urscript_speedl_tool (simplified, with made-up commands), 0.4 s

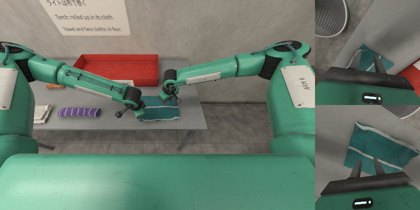R 65 543 401, 1 100 10, -81 7 -59, 38. L -111 553 321, -1 98 18, -48 -16 86, 41. Base. Head 0 55. Camera 628, 0 82 57, 100 0 0

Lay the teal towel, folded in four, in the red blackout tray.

right: speedl(in_tool([-0.137, 0.019, -0.009, -0.07, 0.13, 0.65]), a=5)
right: rq_move(167)
left: speedl(in_tool([-0.002, -0.002, -0.009, 0.07, 0.03, -0.60]), a=5)
left: rq_move(160)
set_base([0.000, 0.000, 0.000])
set_head([0.00, 0.00])
